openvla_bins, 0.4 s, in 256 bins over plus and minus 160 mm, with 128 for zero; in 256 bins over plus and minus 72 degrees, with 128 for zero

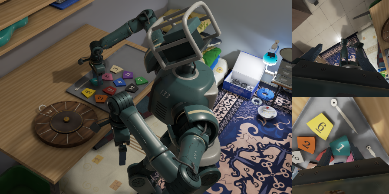R -265 -94 2170, -6 75 66, -46 -61 64, 57. L -90 175 1356, -6 75 65, -21 -65 73, 110. Base. Camera 1412, 6 -75 -65

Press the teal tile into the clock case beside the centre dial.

83 151 76 128 129 129 108 128 128 128 128 128 128 255 128 128 128
